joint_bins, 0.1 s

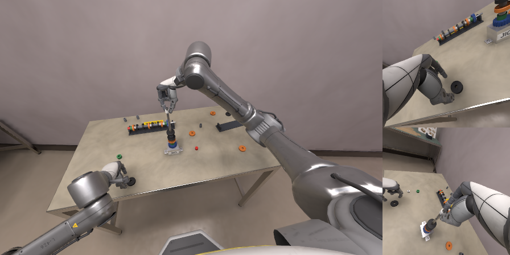R joints 56 28 -31 119 61 -94 34, 588 -1 1057, -11 11 -99, 70 72 0, 4, tips 16 37 134, 17 65 135, 7 48 68, -11 46 61. L joints 9 50 -48 141 3 -89 78, 443 229 810, 2 -9 -100, -98 -19 0, 31, tips 13 -18 134, 16 -84 135, 7 -47 80, -11 -44 71. Torso joints 703. Base. Camera 134 -14 1403, 68 -13 -72, -19 -98 0

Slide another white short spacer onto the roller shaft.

121 127 132 123 134 134 125 1 128 128 128 128 128 128 128 128 128 128 128 128 128 128 128 128 128 128 128 78 128 128 128 128 128 128 128 128 128 128 128 128 128 128 128 128
